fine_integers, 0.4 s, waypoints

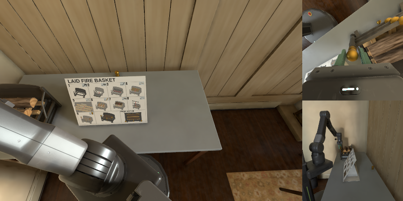R 522 104 225, -1 -1 -100, 97 25 -1, 41. Base. Camera -124 -55 810, 34 -43 -83, -78 -62 0
52188,10392,22500,-19277,-24774,142,4076,0,0,0

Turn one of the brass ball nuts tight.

52108,10347,22446,-7123,-30584,43,4076,0,17,0
